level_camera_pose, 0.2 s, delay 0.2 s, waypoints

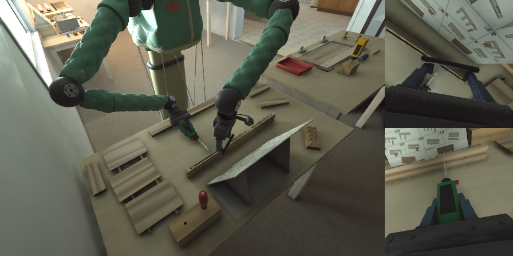R -68 742 745, 54 44 -72, -80 0 -60, 42. L 91 603 540, -1 100 3, -50 2 -87, 86. Base. Camera 782, -5 69 72, 100 7 0
R483685436554544428420500440042 L523651385499600503450502413086 B500500500

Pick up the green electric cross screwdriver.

R483685436554544428420500440032 L516666381498600503429500430075 B500500501
